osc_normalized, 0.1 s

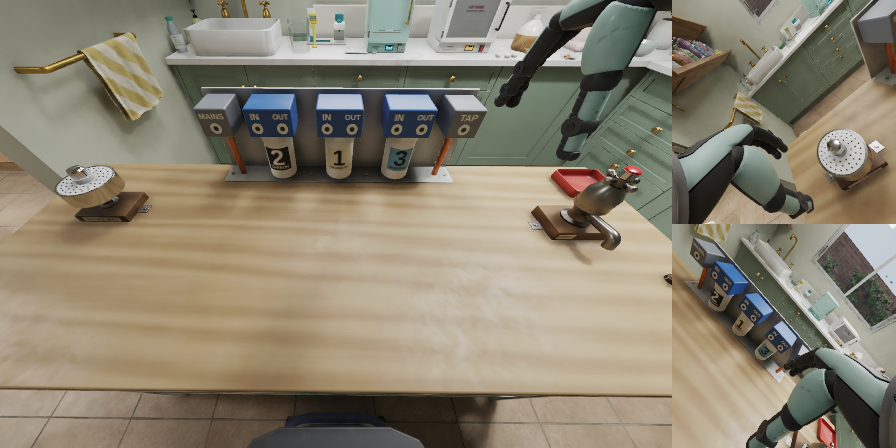R 441 -183 1126, 0 0 -100, 100 0 0, 81, tips 13 -10 103, 18 89 104, 3 90 105. L 548 565 1054, 0 0 -100, -99 -16 0, 59, tips 12 -3 104, 18 -75 105, 3 -75 105. Camera 234 1 1222, 64 0 -77, 0 -100 0

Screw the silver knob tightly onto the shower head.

done
